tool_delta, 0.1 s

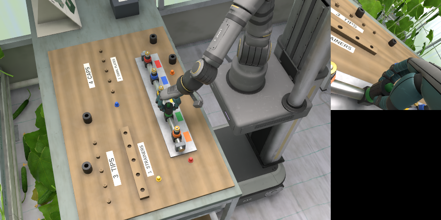R 12 1044 727, 1 100 0, -99 1 11, 21, tips 11 22 104, 21 56 105, 5 56 105. Base. Camera 1135, 0 82 57, 100 0 0

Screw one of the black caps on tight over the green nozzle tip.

R501499499499500559485t504524491i498488496m500487495 B500500500
